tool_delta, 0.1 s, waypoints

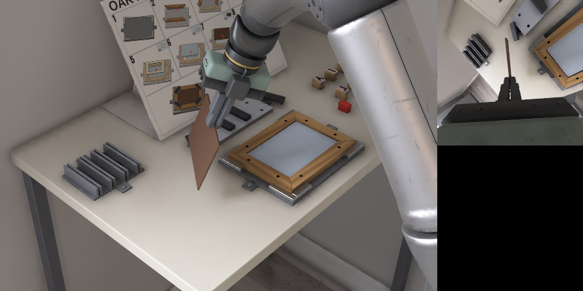R -5 668 974, -36 93 -1, 92 35 15, 2. Camera 1665, 0 60 80, 100 0 0

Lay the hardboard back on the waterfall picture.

R510563482518516534501
